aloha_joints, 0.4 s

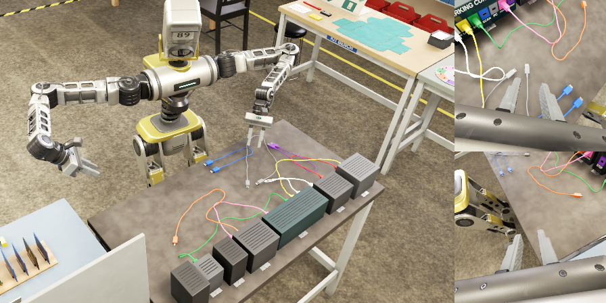R joints 78 109 -77 94 139 -94 -93, 275 -457 229, 12 69 -71, 99 -17 0, 26. L joints 112 79 -121 142 72 -46 22, 360 176 159, 42 -44 -80, -73 -69 0, 33. Torso joints 449. Base. Camera 1401 -746 1289, -61 46 -65, 55 83 8
[1.953, 1.372, -2.104, 2.478, 1.255, -0.798, 0.389, 0.30, 1.357, 1.895, -1.352, 1.637, 2.420, -1.634, -1.625, 0.23, 0.449, 0.000, 0.000, 0.000]

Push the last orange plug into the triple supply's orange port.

[1.953, 1.374, -2.104, 2.479, 1.253, -0.798, 0.389, 0.30, 1.357, 1.895, -1.351, 1.637, 2.419, -1.635, -1.625, 0.23, 0.449, 0.000, 0.000, -0.209]
